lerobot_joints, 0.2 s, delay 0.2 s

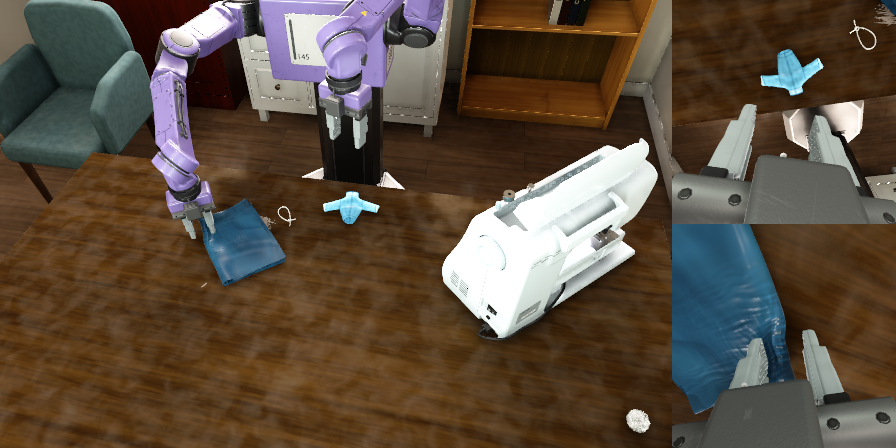R joints 101 16 58 48 -35 -90 21, 661 -178 32, 0 0 -100, 53 -85 0, 36. L joints 153 11 26 84 6 -91 31, 530 160 250, 0 0 -100, -34 -94 0, 52. Torso joints 585. Camera 1359 384 923, -64 -21 -74, -24 97 -7
{"right_j1.pos": 100.8, "right_j2.pos": 15.6, "right_j3.pos": 57.6, "right_j4.pos": 48.2, "right_j5.pos": -35.1, "right_j6.pos": -90.4, "right_j7.pos": 20.7, "right_grip.pos": 38, "left_j1.pos": 152.9, "left_j2.pos": 10.9, "left_j3.pos": 25.7, "left_j4.pos": 83.8, "left_j5.pos": 6.0, "left_j6.pos": -90.8, "left_j7.pos": 31.4, "left_grip.pos": 55, "t1.pos": 584.6}

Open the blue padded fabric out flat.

{"right_j1.pos": 102.2, "right_j2.pos": 10.6, "right_j3.pos": 59.1, "right_j4.pos": 46.4, "right_j5.pos": -39.2, "right_j6.pos": -78.4, "right_j7.pos": 22.2, "right_grip.pos": 38, "left_j1.pos": 152.8, "left_j2.pos": 10.9, "left_j3.pos": 25.7, "left_j4.pos": 83.7, "left_j5.pos": 6.0, "left_j6.pos": -90.8, "left_j7.pos": 31.4, "left_grip.pos": 55, "t1.pos": 584.6}
